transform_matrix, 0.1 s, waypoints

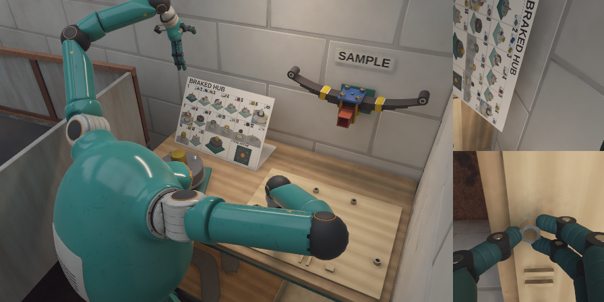R 301 -293 50, 1 -1 -100, 95 32 0, 10, tips 0 -14 145, 12 15 146, -12 10 146. L 517 355 439, 48 10 -87, 76 44 47, 126, tips 0 86 138, 12 -85 140, -12 -86 139. Base. Camera -316 -777 1010, 53 60 -61, 73 -68 -4
right matrix: -0.323 0.946 0.006 0.301 0.946 0.323 -0.007 -0.293 -0.009 0.003 -1.000 0.050; gripper: 0.010; thumb: 0.000 -0.014 0.145; index: 0.012 0.015 0.146; middle: -0.012 0.010 0.146
left matrix: -0.429 0.763 0.484 0.517 0.893 0.439 0.099 0.355 -0.137 0.474 -0.870 0.439; gripper: 0.126; thumb: 0.000 0.086 0.138; index: 0.012 -0.085 0.140; middle: -0.012 -0.086 0.139
base: 0.000 0.000 0.000

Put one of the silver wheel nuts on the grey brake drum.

right matrix: -0.077 0.997 0.004 0.307 0.997 0.077 -0.009 -0.220 -0.009 0.003 -1.000 0.071; gripper: 0.000; thumb: 0.000 -0.005 0.141; index: 0.012 0.007 0.144; middle: -0.012 0.004 0.143
left matrix: -0.424 0.770 0.477 0.518 0.896 0.435 0.095 0.356 -0.134 0.467 -0.874 0.438; thumb: 0.000 0.087 0.139; index: 0.012 -0.084 0.140; middle: -0.012 -0.086 0.140
